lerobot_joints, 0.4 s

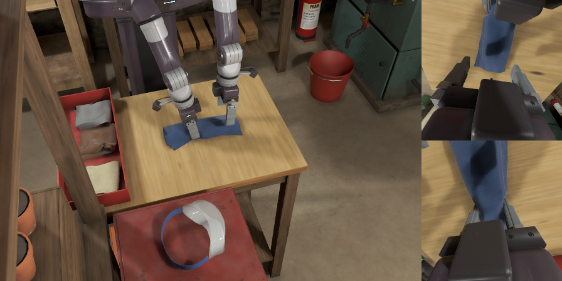R joints -26 69 26 51 16 28 -78, 505 63 818, 5 17 -98, 100 1 5, 50. L joints 0 56 19 82 12 20 -101, 505 178 872, 6 -7 -100, -100 0 -6, 94. Torso joints 815. Base. Camera 1519 -92 1874, -66 14 -74, 24 97 -3
{"right_j1.pos": -26.3, "right_j2.pos": 69.2, "right_j3.pos": 25.9, "right_j4.pos": 51.1, "right_j5.pos": 16.3, "right_j6.pos": 27.8, "right_j7.pos": -78.3, "right_grip.pos": 53, "left_j1.pos": 0.4, "left_j2.pos": 56.4, "left_j3.pos": 18.6, "left_j4.pos": 82.4, "left_j5.pos": 11.8, "left_j6.pos": 19.6, "left_j7.pos": -101.4, "left_grip.pos": 100, "t1.pos": 814.6, "forward.pos": 0.0, "left.pos": 0.0, "turn_left.pos": 0.0}

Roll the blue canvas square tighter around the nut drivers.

{"right_j1.pos": -26.3, "right_j2.pos": 69.3, "right_j3.pos": 25.9, "right_j4.pos": 51.1, "right_j5.pos": 16.4, "right_j6.pos": 27.9, "right_j7.pos": -78.4, "right_grip.pos": 51, "left_j1.pos": 0.4, "left_j2.pos": 56.5, "left_j3.pos": 18.6, "left_j4.pos": 82.4, "left_j5.pos": 11.8, "left_j6.pos": 19.6, "left_j7.pos": -101.4, "left_grip.pos": 100, "t1.pos": 814.6, "forward.pos": -4.5, "left.pos": 8.1, "turn_left.pos": 0.0}
